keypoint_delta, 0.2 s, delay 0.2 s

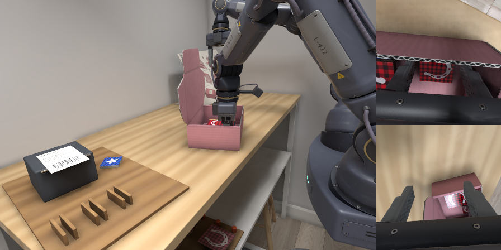R 131 82 1000, -6 98 -20, 90 -3 -43, 70. L 110 285 680, 0 100 0, -26 0 -97, 63. Base. Camera 303, -2 33 94, 100 6 0

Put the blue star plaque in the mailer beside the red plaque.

R500500500 L499420498
